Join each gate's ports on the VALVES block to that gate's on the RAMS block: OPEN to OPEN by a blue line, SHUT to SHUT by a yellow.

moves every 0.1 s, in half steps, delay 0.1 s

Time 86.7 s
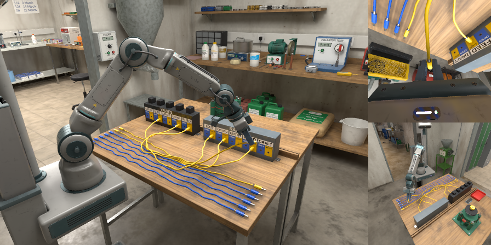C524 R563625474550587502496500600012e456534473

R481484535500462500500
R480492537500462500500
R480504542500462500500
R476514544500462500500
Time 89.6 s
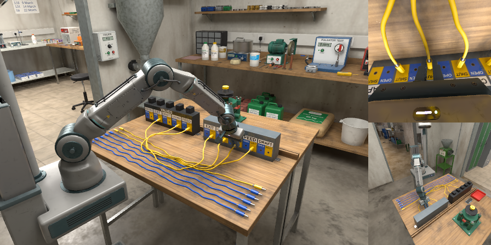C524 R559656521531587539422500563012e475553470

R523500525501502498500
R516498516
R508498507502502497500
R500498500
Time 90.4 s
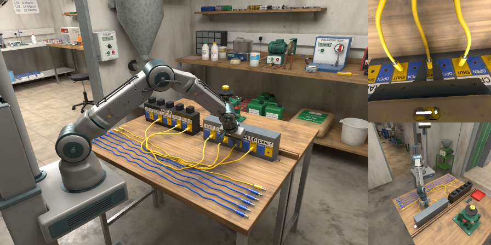C524 R560656522531587538422500563012e475554471

R500498500
hold
R499498497
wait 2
R499498497500500500510
hold
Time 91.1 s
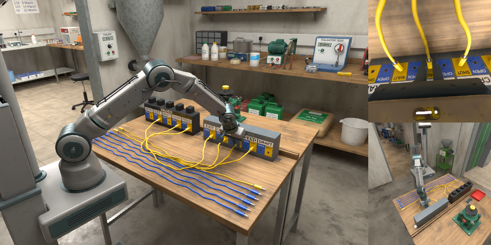C524 R560656522531587539422500563012e475554471

hold
hold
R492488493
R479466481500498500500
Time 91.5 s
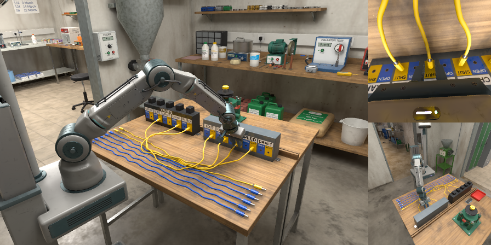C524 R560656522531587539422500563022e475554471

R459448476500494500500
R436444486500490500500
R414452508500484500500
R400464527500480500500
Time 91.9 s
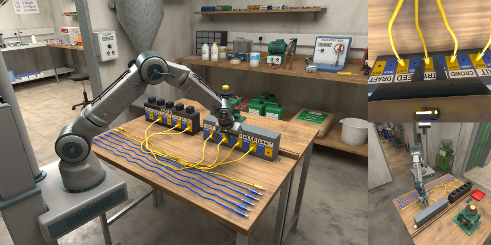C524 R552647518530587540420500560022e469544466

R395476540500478500500
R395482545500478500500
R394482547500476500500
R394484547501472503500
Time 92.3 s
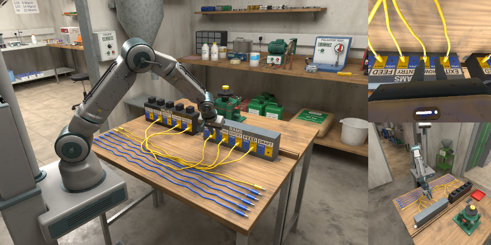C524 R531641525525586544412501548022e459534463

R396488550501470503500
R398490551499468502500
R396492555500468500500
R397494557500466500500
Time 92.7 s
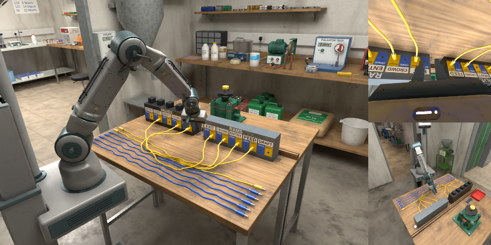C524 R510638536514587548404500529022e452529463

R398496558500464500500
R398498558500464500500e482496522
R398498558500464500500e485498526
R400498559501462503500e489502526
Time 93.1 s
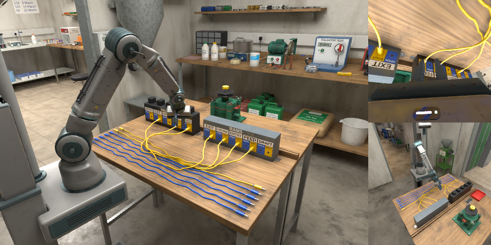C524 R489638548503587550400501504022e448527466

R400500559501462503500e494504529
R400500559500462500500
R400500559500462500500
R402502561500462500500
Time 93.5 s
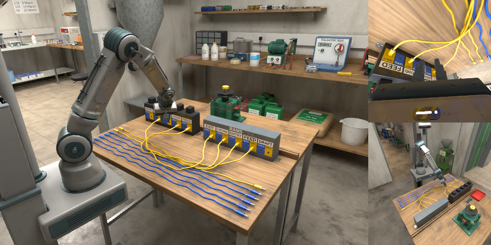C524 R468637560489587549403500478022e446527472

R403504559500464500500
R401508558500466500500
R401512558502468501500
R404516557502470501500
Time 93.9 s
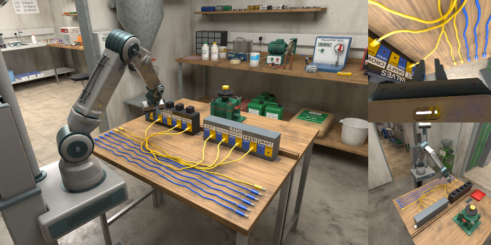C524 R447638572477587544412500453022e445530482

R405520555500472500500
R405524555500474500500
R405530555500476500500
R406532554500478500500
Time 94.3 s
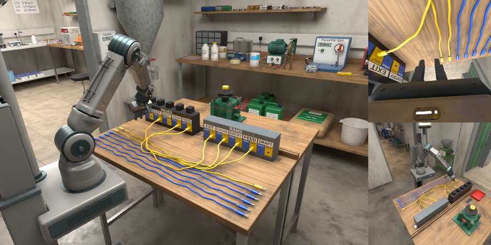C524 R427642584468587538423500436022e443535494

R405536551500482500500
R408540550500484500500
R420540546502486501500
R435534536502488501500
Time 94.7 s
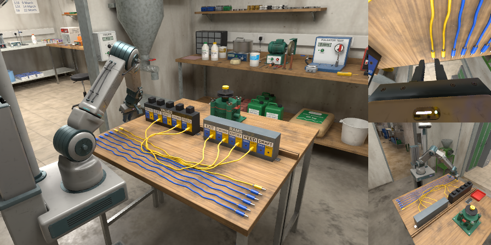C524 R407650595463587533433500426022e438543508

R456522523
R481510509500498500500
R496502502
hold
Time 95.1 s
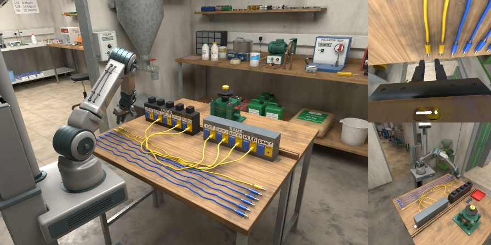C524 R397655601461587531437500422022e434548515

hold
R506518497500506500500
R513536494500512500500
R513548494500510500500
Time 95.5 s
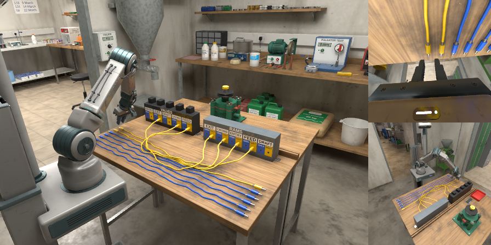C524 R398656601462587532436500423022e434549515

R508542498500506500500
R503532499
R501520498
hold
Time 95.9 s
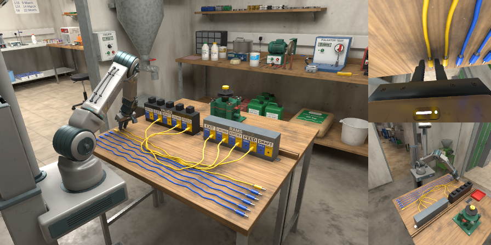C524 R400665600463587534432500427022e436553518

hold
R501504498500500500500
R501504498500500500478
hold
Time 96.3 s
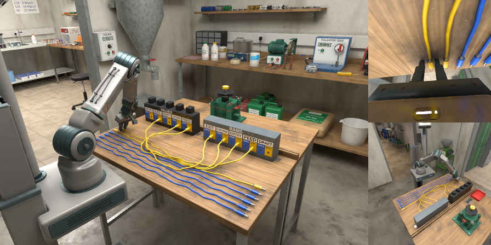C524 R400666600463586535432500427022e436553518

hold
hold
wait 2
R503474495498508499500
R507444492498518499500
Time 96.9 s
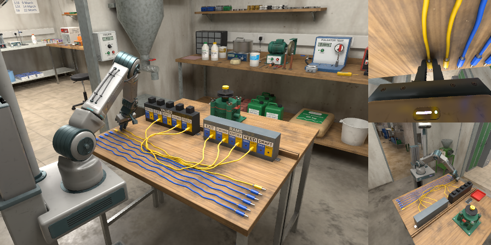C524 R400666600463586535432501427013e437553518

R513428494500528500500
R516440496500536500500
R519460500500540500500
R516474500500542500500
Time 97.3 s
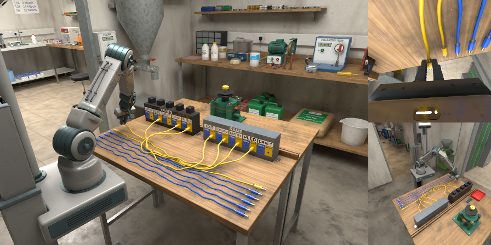C524 R403654599470586540420500440013e431543512

R518482501500540500500
R520484502498540499500
R518484501498540499500
R518484501500542500500
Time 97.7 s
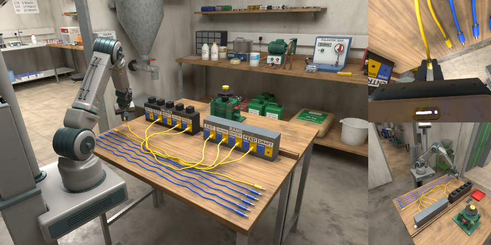C524 R406650599483587547406500466013e421536509

R520486502500542500500
R522488502498540499500
R521490503499540497500
R524494503501540498500
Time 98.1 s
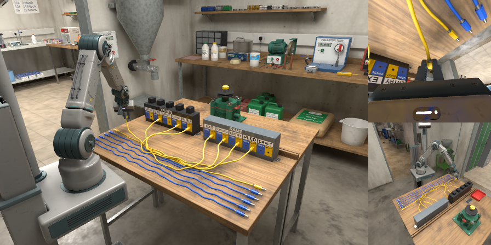C524 R410647599497587550400500494013e407533508

R527498505500542500500
R532504505500542500500
R533508508500540500500
R534512506498540499500e429530523
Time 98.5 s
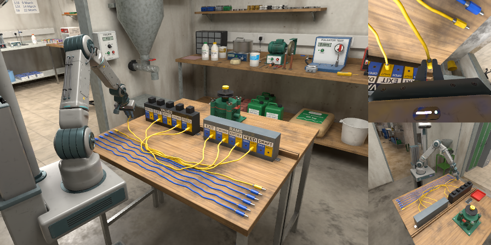C524 R416646600511587549403500523013e393534510

R538514506498540499500e429538526
R539518509501540498500
R548526521501536498500
R554532534500530500500
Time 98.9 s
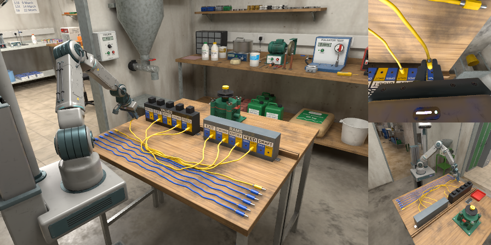C524 R423649602525587543413500550013e380541515

R550534541500518500500
R539530539500508500500
R523516525
R507506511
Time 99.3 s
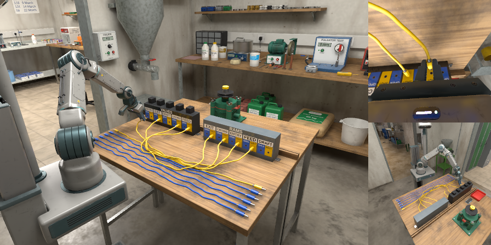C524 R433655610531587539421500562013e379552524

hold
hold
hold
R508498510500502500500
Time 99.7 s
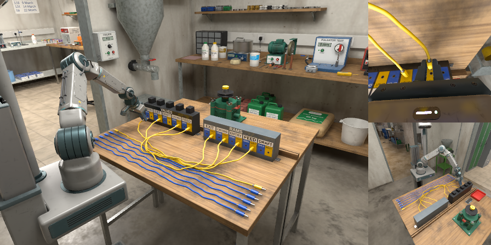C524 R434656611531587539421500562013e380554526

R514496520500504500500
R517498522
R515498518
R512498514
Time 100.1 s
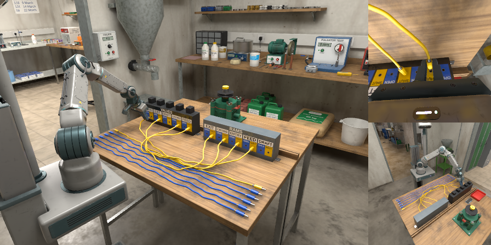C524 R436656614531587538422500563013e381556527

R512500514
R511500516
R517500519503500499500
R520500526504500498500
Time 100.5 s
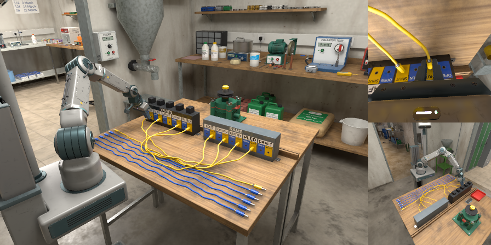C524 R438656617531587538422500563013e383558529

R523500528
R520500526503500499500
R514498520502500501500
R507498511
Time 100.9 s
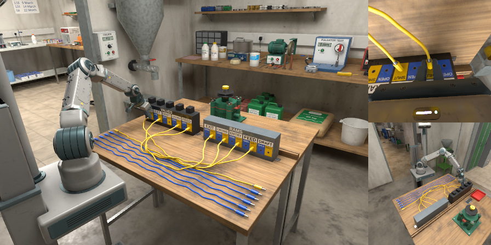C524 R440656619531588537422500563013e385561531

R504498505506500497500
R503498502
hold
R502496504
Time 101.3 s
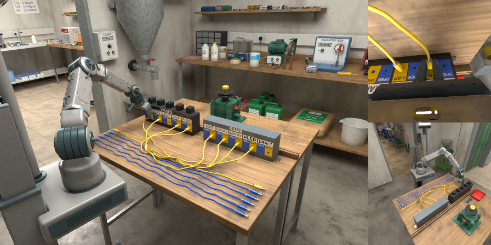C524 R440656619531587538422500563013e385559530

hold
hold
R502496501
R499496497
hold
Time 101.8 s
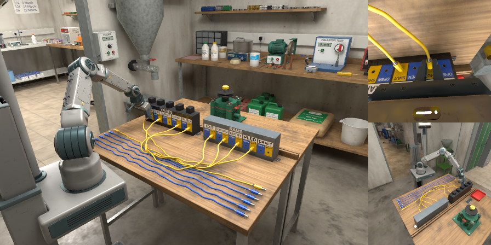C524 R440656619531587538422500563013e385559530

hold
R499496497500502500510
hold
hold
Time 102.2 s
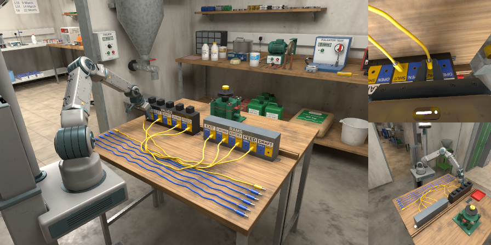C524 R440656619531587539422500563014e384559530

hold
R499498497
R489480487500498500500
R479458473501496498500
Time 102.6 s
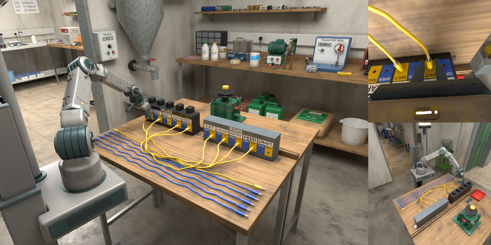C524 R439656618531587538423500563023e384559530

R466446464501486498500
R460450462500476500500
R462466470499468502500
R466480480500464500500
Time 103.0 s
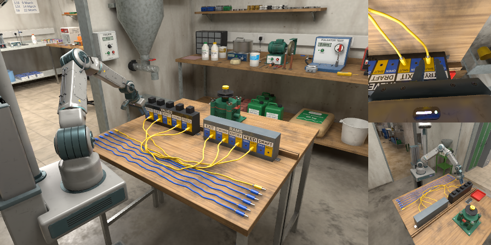C524 R433646612528586542417500556023e383548522

R467488485500462500500
R466488487500462500500
R467488485499462502500
R467490485499462502500
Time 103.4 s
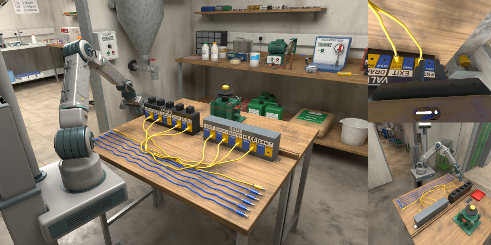C524 R426643608517586548405500533023e392538515

R467490485500462500500
R467490485500462500500e543482479
R465492484500462500500
R465498484499462502500
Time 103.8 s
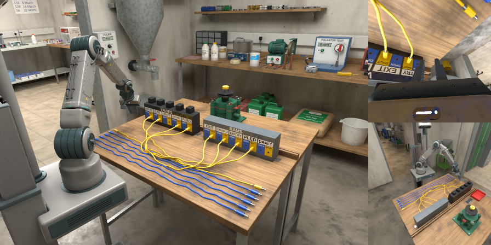C524 R419641605503587550400500506023e402534510

R465502484499462502500
R465506484500462500500
R465510484502462501500
R463514483502462501500
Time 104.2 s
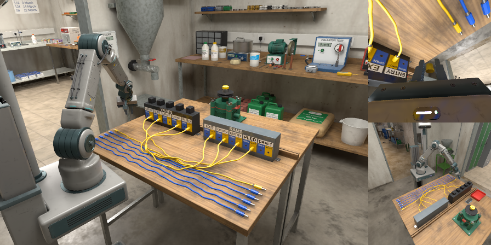C524 R412641602490587549402500479023e411532507

R463520483499462502500
R461522484500460500500
R462524482500462500500
R463530480500462500500
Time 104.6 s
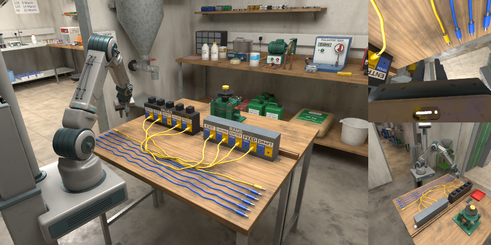C524 R404645599477587544412500453023e419534507

R462534482499462502500
R461538484499464502500
R467532485500470500500
R475526488500476500500
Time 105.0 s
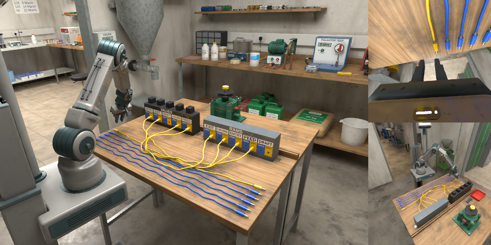C524 R396652595466587536427500432023e426540511

R486514492500486500500
hold
hold
hold
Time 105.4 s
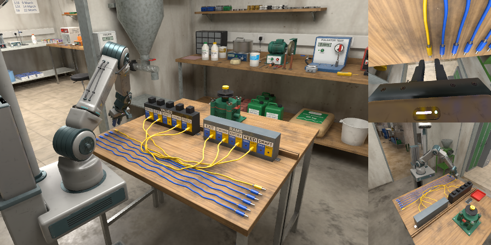C524 R393655594462587532435500424023e428542513

R500520500
R501540498499502502500
R499548497
R500542500
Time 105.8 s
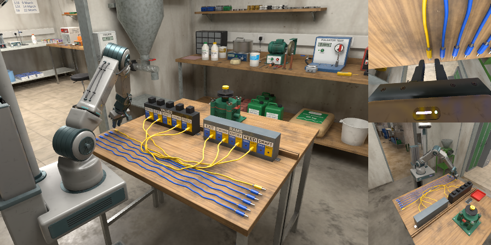C524 R393659593462587532435500424023e429545515

R498530499
R502520501
R501508498
R501504498
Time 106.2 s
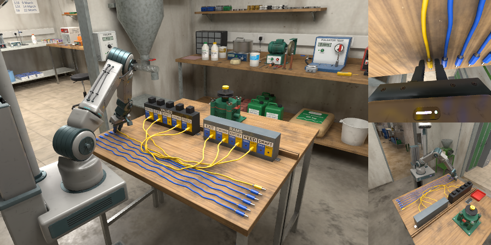C524 R393666593462587532435499424022e431549517

hold
R501504498500500500500
R501504498500500500477
hold
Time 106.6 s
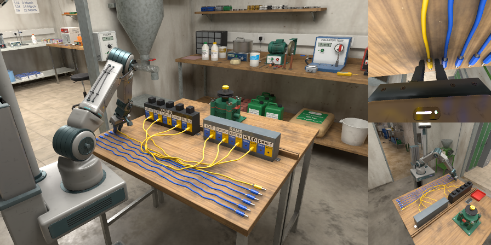C524 R393666593462586533435500424022e431549517

hold
hold
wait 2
R504474493498504499500
R511442490498506499500
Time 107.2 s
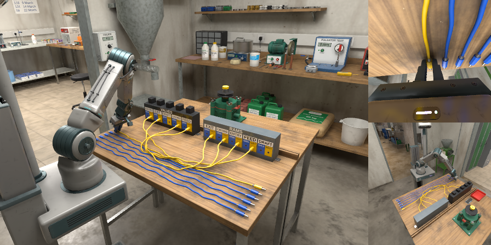C524 R393666593462586533434500424012e432549517

R516406489500512500500e470430448
R523394485500516500500e463424437
R527390486500522500500
R534396485500530500500
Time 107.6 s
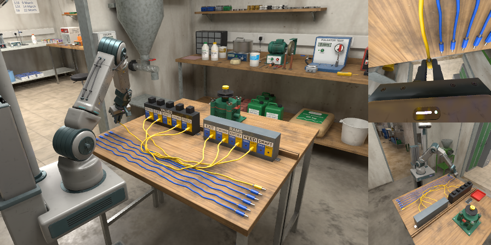C524 R397647591466586537428500431012e426537508

R539414486500536500500
R540434487498538499500
R541450489498540499500
R540458491500540500500
